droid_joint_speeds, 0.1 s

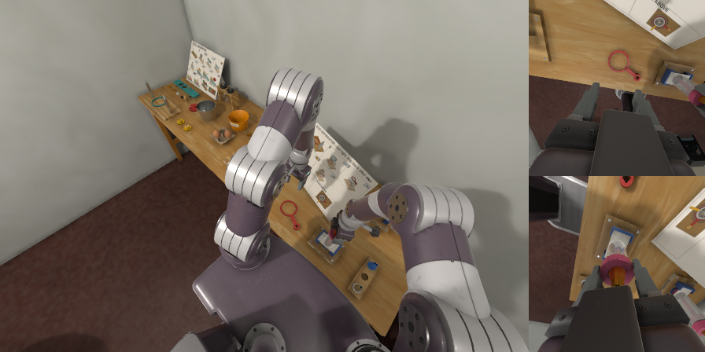R joints -34 36 37 89 0 18 -87, 369 20 965, 0 0 -100, 86 51 0, 55. L joints 14 25 23 111 0 21 -15, 388 272 1051, 0 0 -100, -1 -100 0, 62. Torso joints 869. Base. Camera -6 52 1733, 40 40 -83, 71 -71 0

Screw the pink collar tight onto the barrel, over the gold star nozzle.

[-0.01, 0.01, -0.01, -0.01, -0.03, 0.01, 2.04, 0.52, 0.00, 0.00, 0.00, 0.00, 0.00, 0.00, 0.00, 0.34, 0.000, 0.000, 0.000, 0.00]
